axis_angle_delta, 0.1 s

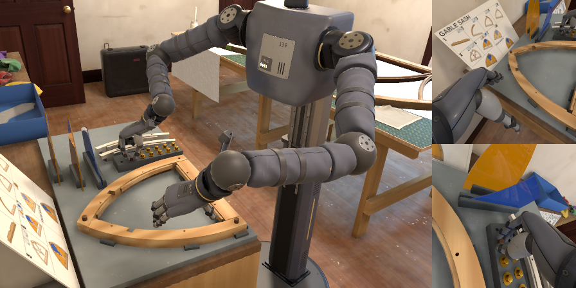R 462 -299 64, 4 -3 -100, 67 -74 5, 7, tips 15 34 125, 24 55 126, 7 58 125, -10 41 66, -22 39 60. L 611 198 194, -30 -22 -93, -66 75 4, 96, tips 15 12 123, 21 -106 124, 4 -106 125, -13 -107 122, -28 -104 102. Base. Camera 1056 768 761, -60 -65 -47, -75 66 3

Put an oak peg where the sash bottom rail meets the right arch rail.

right position: 0.0 -0.1 0.2; rotation: -0.92 0.39 -0.09 0.3; gripper: 0.0; thumb: 0.2 2.2 -0.8; index: -0.2 -0.7 -0.4; middle: -0.1 -1.1 -0.5; ring: 0.0 0.0 -0.3; little: 0.1 0.0 -0.3
left position: 0.1 -0.1 0.0; rotation: 0.75 0.66 -0.05 0.1
base: 0.0 0.0 0.0
